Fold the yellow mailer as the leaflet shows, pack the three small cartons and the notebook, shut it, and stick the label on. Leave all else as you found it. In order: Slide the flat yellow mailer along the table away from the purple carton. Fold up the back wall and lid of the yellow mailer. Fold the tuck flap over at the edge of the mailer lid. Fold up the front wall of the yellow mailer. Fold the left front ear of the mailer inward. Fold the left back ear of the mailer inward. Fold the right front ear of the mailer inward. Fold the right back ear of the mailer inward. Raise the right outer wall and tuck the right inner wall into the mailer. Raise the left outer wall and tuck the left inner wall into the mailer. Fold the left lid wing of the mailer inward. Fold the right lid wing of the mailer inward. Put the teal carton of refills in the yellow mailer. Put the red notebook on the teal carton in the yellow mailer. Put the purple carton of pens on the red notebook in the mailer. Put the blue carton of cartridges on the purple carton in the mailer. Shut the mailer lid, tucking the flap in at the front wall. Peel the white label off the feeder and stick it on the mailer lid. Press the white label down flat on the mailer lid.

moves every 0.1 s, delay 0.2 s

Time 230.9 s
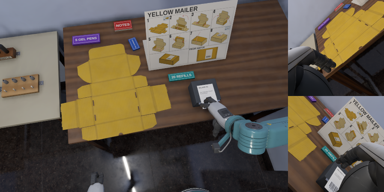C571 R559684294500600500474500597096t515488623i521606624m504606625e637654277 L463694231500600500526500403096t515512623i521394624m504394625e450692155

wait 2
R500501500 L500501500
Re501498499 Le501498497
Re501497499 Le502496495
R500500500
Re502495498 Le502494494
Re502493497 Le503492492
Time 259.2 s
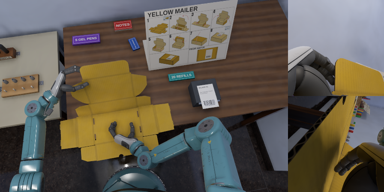C571 R475738298496551586400492500060t509510624i516584625m504585625e555670277 L438691338593525526510550414032t515477624i521429625m504430625e402687236

L503496489524500513500
L504497490524501514500t498499500
L505498490523502515500t496498500i501501500
L506499490523503515500t493498500
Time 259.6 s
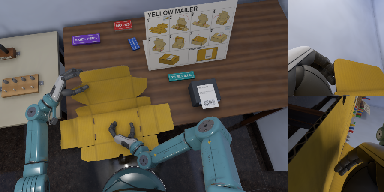C571 R475738298496551586400492500060t509510624i516584625m504585625e555670277 L438689333588529536501578437034t518478624i521429625m504430625e406689234

L507500490523504516500t491498500
L507501491522504517500t489498500
L507501491522504518500t488499500
L506502491522505518500t488500499
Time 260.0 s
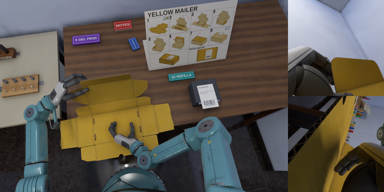C571 R475738298496551586400492500060t509510624i516584625m504585625e555670277 L440687329584533544482592465032t521476625i520429625m504430625e406689234

L506503491522506518500t489501499i502502500e487495502
L506504492522506518500t488502499e483494502
L506505492521507518500t488502499e485494502
L505506492520507518500t488503499e492496503
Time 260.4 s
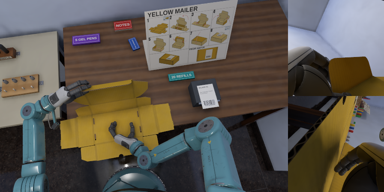C571 R475738298496551586400492500060t509510624i516584625m504585625e555670277 L442687324578537550459591496030t519474624i520429625m504430625e404688234

L505507492520508519500t489503499e496497503
L504507492520508519500t491504499
L503507492519508519500t494504500
L502507493519509519500t497504500i501502499
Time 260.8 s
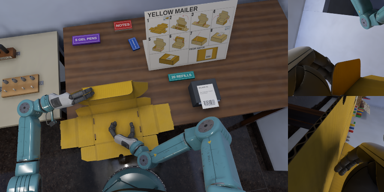C571 R475738298496551586400492500060t509510624i516584625m504585625e555670277 L444688320574540554440575526030t512475624i521430626m504430625e400687235

L502508494519510519500t499503501
L501509495518510518500t501503501i500502499
L500509496517510518500t503502501
L499508498515510516500t504501501
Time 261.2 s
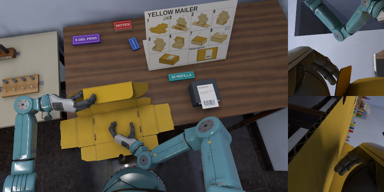C571 R475738298496551586400492500060t509510624i516584625m504585625e555670277 L445690317570542557429547552033t508478624i522430625m504430625e397685236

L499507500512508513500t504498500i500501500
L499505501507505508500t504493499i500502500m500501500
Lt502488498i500505499m500502499
Lt503486497i500508498m500503499
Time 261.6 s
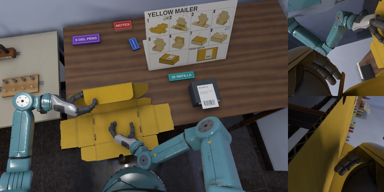C571 R475738298496551586400492500060t509510624i516584625m504585625e555670277 L445692316569543558430519569035t512479625i521429625m504430625e394682238

Lt502489498
Lt501494499i500507499
Lt499498500i500505500
Lt499499500i500503500
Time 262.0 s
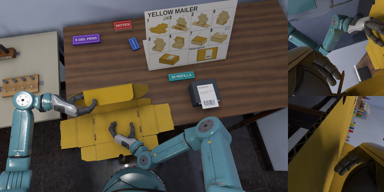C571 R475738298496551586400492500060t509510624i516584625m504585625e555670277 L445693315569544558431515571025t516471623i521429625m504432624e394682238

L501502500t500499500i500501500
L502501498t500500499i500499499m500499500
L503501498i500498499m500498500
L503501499t500501500i500497500m500497500
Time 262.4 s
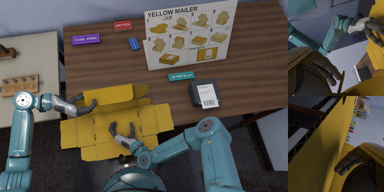C571 R475738298496551586400492500060t509510624i516584625m504585625e555670277 L445693315569544558431515571026t516472624i521430625m504432624e394682238

L503502500t500502500i500496500m500497500
L503501499t500508501i501492501m500493501
L503501499t499516501i501487501m500489501
L502501500t499517501i501487501
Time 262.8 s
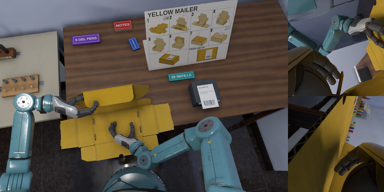C571 R475738298496551586400492500060t509510624i516584625m504585625e555670277 L446693314569544558431515571032t516474623i520426625m504429624e394683237

Lt499510500i501490500m500494500
L500500501t500502500i500501500
Li500505500
Li500506500
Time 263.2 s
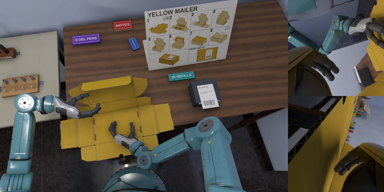C571 R475738298496551586400492500060t509510624i516584625m504585625e555670277 L447693313569544558431515571060t515490624i521411626m504419625e394683236

Lt500499500
Li500501500
R503505501 L492501490497499498500t500494500i500505500m500506500
R503496501 L482501472493497496500t500488500i500510500m500511500
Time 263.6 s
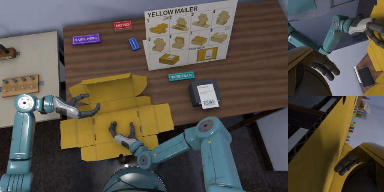C571 R475738298496551586400492500060t509510624i516584625m504585625e555670277 L447692313569544558431515571056t515489624i521418626m504418625e394683236

R502492500 L477504458487495493500t500488500i500512500m500512500
R501492499 L481508454481495490500t500489500i500512500m500511500
R500493503493498496500t501498500i500501500m500501500e501484510 L488513457477495487500t500497499i500504499m500501500
R498494508484494492500e500468520 L494518462475495486500t501484496i499511497m500505499
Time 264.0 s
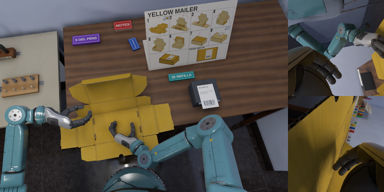C571 R475736298497553585400494500062t514509624i521586625m504586625e557668278 L439694301569547555429529564034t515478624i521428626m504429625e389687226

R497493510478492489500e498457525 L497520466474495486500t500498500i500502500m500503500
R497493509477491490500e494454523 L499520467473496485500t500500501i500501501
R497494509477492492500 L499519468474496485500t500495499i500504499m500503499
R497495510477494494500 L499519469474495486500t502479493i499515495m500507497
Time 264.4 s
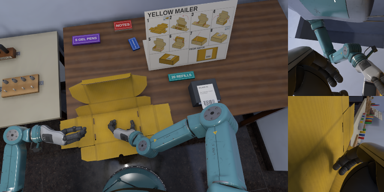C571 R475734301497571571400504492064t515507624i521586625m504586625e557657285 L437701285575551543434562542019t515469623i521436625m504435625e388691210

R497495511478496496500 L499519470474495486500t500502501i500498501m500499501
R497494511479498499500 L499519471474495485500e504501471
R498495510480500501500 L499519472475495485500m500496502
R498496510481502503500 L500519473475495485500
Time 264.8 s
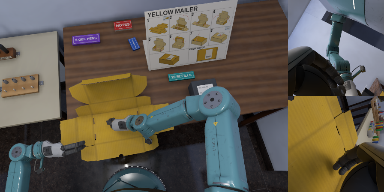C571 R474732304498589545402507482064t515507624i521586625m504586625e552640292 L436708271583549529447584509009t516463622i520440624m504437624e391692196

R498503507486503503500 L501520477475494484500
R499514503 L503522480476494483500
R500521500 L505524485477494483500
R500520500 L507525489477493483500
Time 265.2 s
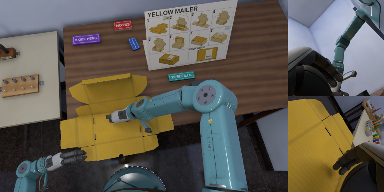C571 R473732307495597524401499484064t515507624i521586625m504586625e546632294 L437716260590538520468591473022t515471625i521435626m504435625e394693185

R500513500 L508526493477493482500
L509527496477493482500
R502512501t502502500i502502500 L511529500480493484500
L513533500484494487500
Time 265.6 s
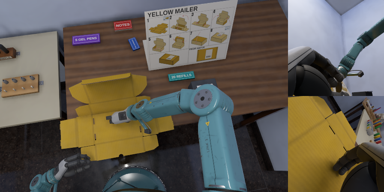C571 R472736307494597524401498484065t514506624i520584625m504586625e545636293 L440726255596520519495581441022t515471625i521435626m504435625e402694181

Rt502503500i502503500 L510527500490496491500
Ri502503501 L505513501
Rt502504501 L501503501499500500500
Ri502504501
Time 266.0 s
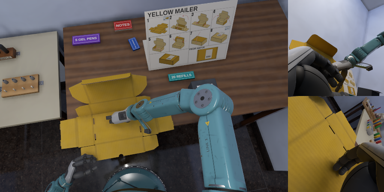C571 R472736307494597524401498484065t514506624i520585625m504586625e545636293 L444736255597508524513567427022t515471625i521435626m504435625e410697186

Rt502504501
Rt503504501
hold
Rt503505500i502505500
hold
Ri502505501 L499499501
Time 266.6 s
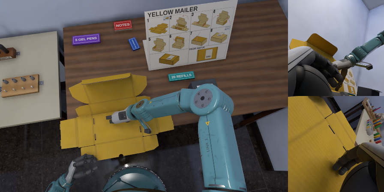C571 R472736307494597524401498484065t515506625i521585625m504586625e545636293 L444737255597508523512567427022t515471625i521435626m504435625e410697186

hold
hold
Rt502505500i502505500 L500501501
L501502502
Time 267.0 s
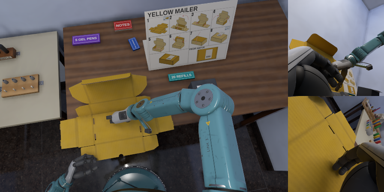C571 R472736307494597524401497484064t515507624i521585626m504586625e546636293 L444736255597509523512567427022t515471625i521435626m504435625e410697186

Ri502506500 L504505506
L506509510
L504511512
Ri501506500 L500510512
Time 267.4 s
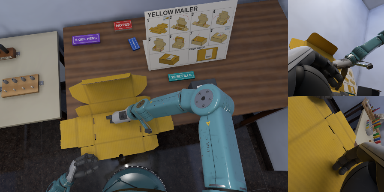C571 R472736307494597524401497484065t515507624i521586626m504586625e546636293 L445738256597508523512567427022t515471625i521435626m504435625e410697187

Rt502505501 L497506515
L496501517
L497497516498500501500e494500501
Ri502506499 L498492513495498502500e494499485
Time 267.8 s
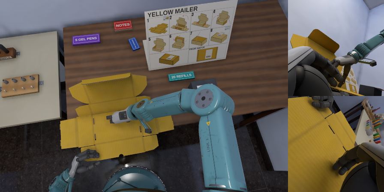C571 R472736307494597524401498484064t515507624i521586626m504586625e546636293 L446740261597508523512567427022t515472625i521435626m504434625e411698195

Rt503505500 L499484508491496504500e496496463
L500476507488494505500e496492451
L500473509485494506500
L500473513484494506500t502495499
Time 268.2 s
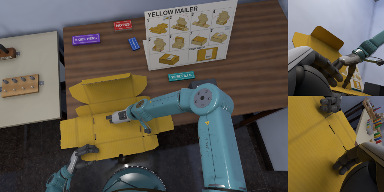C571 R472736307495597524401499484064t515507624i521586625m504586625e545636293 L445736265596515525511561421025t514474625i521435626m504434625e409698190

L500477517484494507500
L500481520485494507500t504492499
Rt503506501i501506501 L499485524484494507500t504491499
L499489527484495506500t505491498
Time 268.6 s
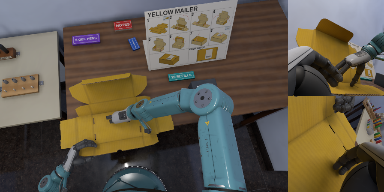C571 R472736307495597524401499484065t515507624i521586625m504586625e545636293 L445727270591531527512543410027t512476625i521435626m504434625e403693175

L498493531485497505500t505490498
L497498534488498503500t504490498
Ri501506500 L495503533493498502500
Rt502505500 L495508528
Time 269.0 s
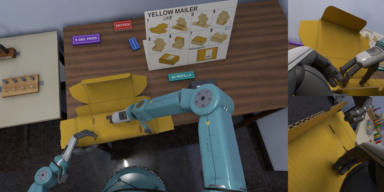C571 R472736307494597524401498484064t515508625i521586626m504586625e545636293 L445723282586545523515522403023t516473624i521435626m504434625e383687185

L496511520501499501500t502492498
L497513513502500501500
L498516506t500493499
Rt503505500 L498518504e514507502
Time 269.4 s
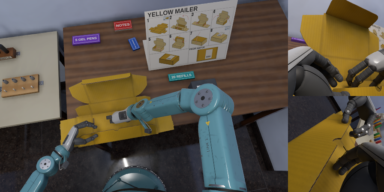C571 R472736307494597524401498484064t515508625i521586626m504586625e545636293 L444726290586546524516521403021t518471624i521435626m504434625e383688191

L499519502t497497500e513507502
Rt503505499 L500520502t493500500e514507502
L501517502t490502500
Lt485503501
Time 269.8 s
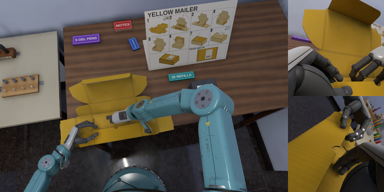C571 R472736307494597524401498484064t515507624i521586626m504586625e545636293 L443731290586545524516521404016t526466623i521435626m504434625e388691191

Ri502506499 Lt481504501
L500510502t478505501
Rt503504501 Lt476505501
Rt503502501 L500506502t479513501i500495500m500495500
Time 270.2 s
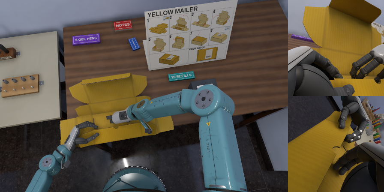C571 R472736307494597524401498484063t515509623i521586625m504586625e546637293 L443732290586544524516521404017t529467623i521435626m504434625e390692192

L499497502t475518500i500490500m500490500
Rt503500501 L498489500t473516498
L499483496499500502500t476510496
Rt503499501 L500483490
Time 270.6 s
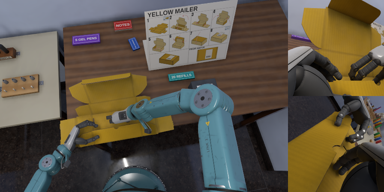C571 R472736307495597524401498484062t515510624i521587625m504586625e545636293 L444730290586545524516521403039t515482625i521428626m504428626e388691192

Ri502506500 L500486486t494500498
Rt502498501i502506501 L501492483504501499500t498496500
L502497479509502497500t503494501
Rt502498501i502506501 L499502479510502496500t506493501
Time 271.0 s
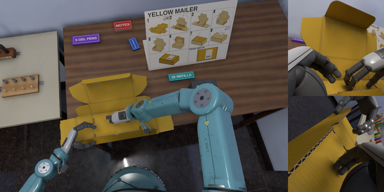C571 R472736307495597524401499484062t516510624i521586625m504586625e545636293 L444723285585546524516520403050t498490621i521425626m504425626e380686189

L494503484507501497500t512495502
Rt502497500 L486503491500501498500t514497502
Rt502496500 L475504494493500498500
L463504494487500498500t506499501e464481501
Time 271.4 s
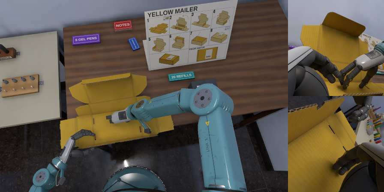C571 R472736307494597524401498484062t516510625i521585626m504586625e545636293 L442723277588540527515530406044t506483623i521425626m504425626e392690177

Ri502508500 L454505493483500498500e454473504
Rt501496500 L454505494483500498500e457471506
Ri502508499 L461504495485500498500
Rt501495500 L474503497490500499500
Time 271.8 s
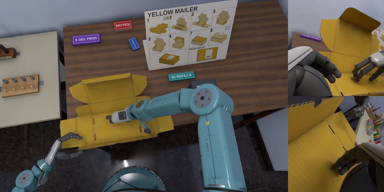C571 R472736307494597524401498484062t516509625i521585626m504586625e545636293 L427724274589542519515512402043t514482625i521425626m504425626e380683177

L487502499
Ri501506499
hold
Rt502495500i501504500
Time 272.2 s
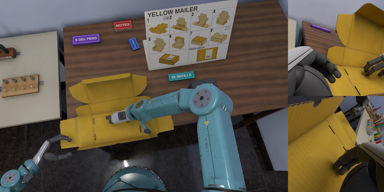C571 R472736307495597524401499484064t515508625i522588625m504586625e545636293 L417725273589543514516500401042t515482625i521425626m504425626e370675179

Rt502495499
Ri501502500
Ri501501500 L501501501
L501501501
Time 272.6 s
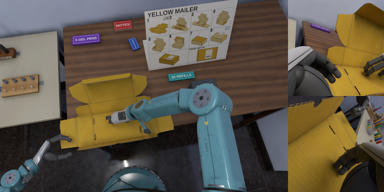C571 R472736307495597524401498484066t515508624i522589625m504586625e544636293 L417725273589543514515500401042t515482625i521425626m504425626e370675178

Ri500500501 L501501501
hold
Rt503496501i500499501
R504512501500500499500i501499501
L500501499t500497500i500504500m500503500
